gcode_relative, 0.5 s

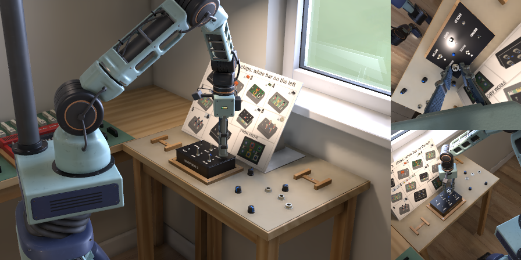R 490 210 879, 0 0 -100, 35 94 1, 26. Base. Camera -163 -1256 1650, 33 85 -41, 93 -36 0

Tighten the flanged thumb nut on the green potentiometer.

G91 G1 X-0.2 Y-0.3 Z-0.2 A-0.2 B-0.1 C37.6 S11.9
